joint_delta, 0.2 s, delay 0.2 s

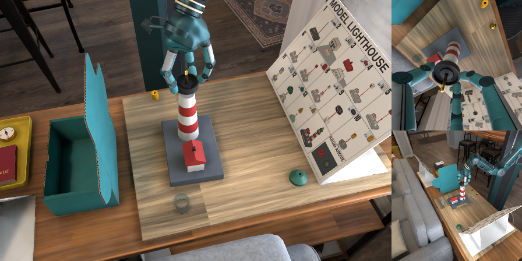R joints 77 29 100 -22 -95 -139, 167 -481 241, 14 -5 -99, 55 84 3, 42, tips 0 -57 154, 13 8 153, -14 8 155. Torso joints 744. Base. Camera 343 -1026 792, -18 57 -80, 96 29 -1

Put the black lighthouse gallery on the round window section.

R499480476500542518485t500510500i497498499m505497498 B500500500
